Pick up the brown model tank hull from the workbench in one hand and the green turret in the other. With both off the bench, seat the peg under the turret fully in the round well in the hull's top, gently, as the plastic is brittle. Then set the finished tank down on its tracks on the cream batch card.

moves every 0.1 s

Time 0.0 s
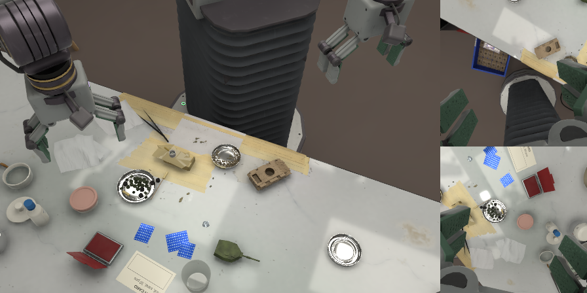C554 R439638353500600500406500465112e388583440 L559625386500600501406500465112e622584463

R500498502 L501499502500500500486
L494504498497502500500
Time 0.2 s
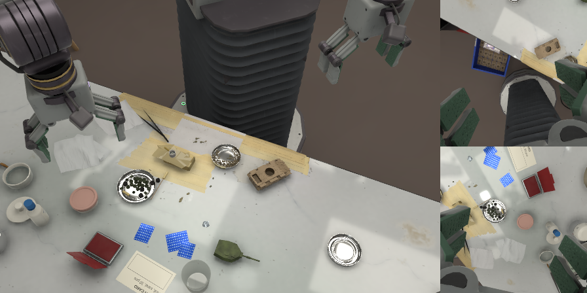C554 R439638353500600500406500465112e388583440 L558625386500600500406500465103e622584463

L485514492493505499469
L476522487489507497500
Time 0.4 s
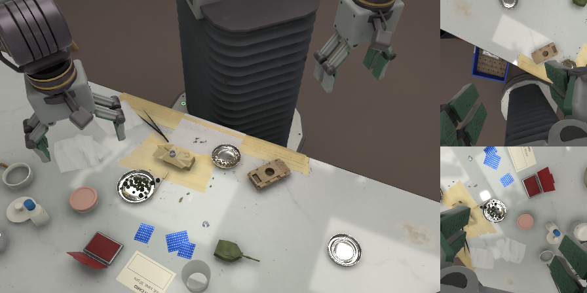C554 R439638353500600500406500465112e388583440 L554629384501600494405499469082e621584462

L471527483486508497476
L468528483485510498500
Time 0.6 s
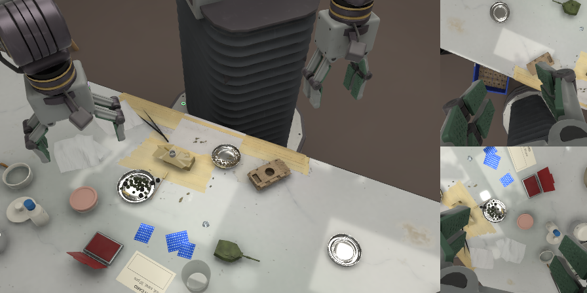C554 R439638353500600500406500465112e388583440 L547636379503599483403498476066e619586460

L468529483485510498500
L468529482484510498500
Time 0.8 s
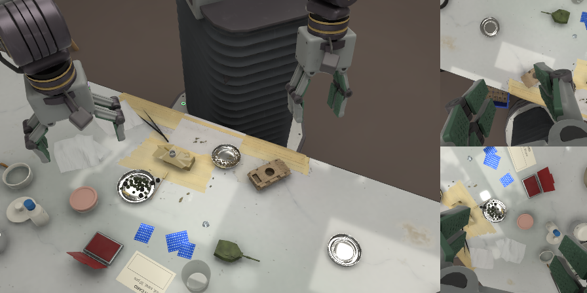C554 R439638353500600500406500465112e388583440 L540642375503596472401498483066e616588458

L467529482484510498500
L467529482484509498500
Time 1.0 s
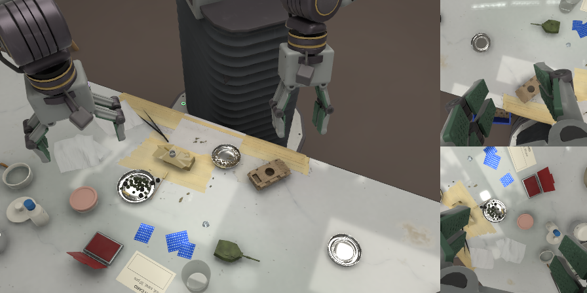C554 R439638353500600500406500465112e388583440 L533649371502592461400498491066e613590455

L467529482484509499500e483510489
L467530482484510500500e483512489
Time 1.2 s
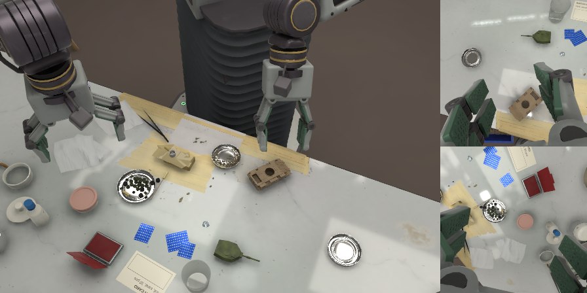C554 R439638353500600500406500465112e388583440 L525656367500587451400498498066e609592453

L467529482484510501500
L467529482484510501500
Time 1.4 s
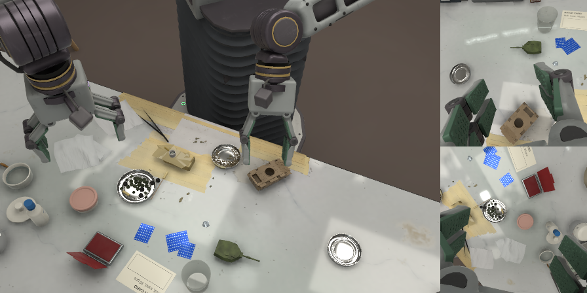C554 R439638353500600500406500465112e388583440 L518663362495581441400498505066e605595451

L467529483484510502500
L467529483484510502500
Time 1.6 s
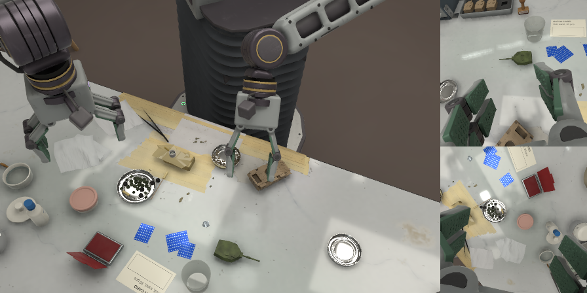C554 R439638353500600500406500465112e388583440 L511669358490574433401498513066e601599448

L467529483484510502500
L467528483485510503500
